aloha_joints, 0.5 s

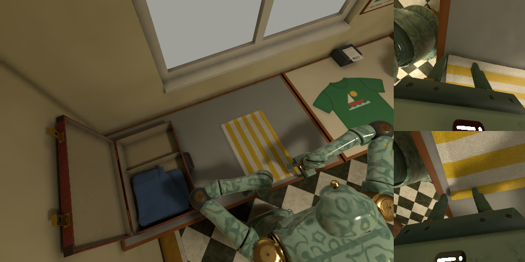R joints 122 41 -109 140 -118 91 -20, 380 -146 25, -1 -1 -100, 100 1 -1, 56. L joints 105 36 -90 137 121 -110 47, 380 111 29, 0 -1 -100, 100 0 0, 56. Torso joints 143. Base. Camera 324 379 1110, 41 -8 -91, -34 -94 -7
[1.825, 0.627, -1.575, 2.392, 2.104, -1.919, 0.817, 0.51, 2.124, 0.716, -1.896, 2.437, -2.068, 1.592, -0.355, 0.51, 0.143, 0.000, 0.000, 0.000]

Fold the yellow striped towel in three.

[1.883, 0.625, -1.560, 2.406, 2.172, -1.918, 0.833, 0.51, 2.162, 0.724, -1.858, 2.450, -2.014, 1.620, -0.370, 0.51, 0.143, 0.000, 0.000, 0.000]
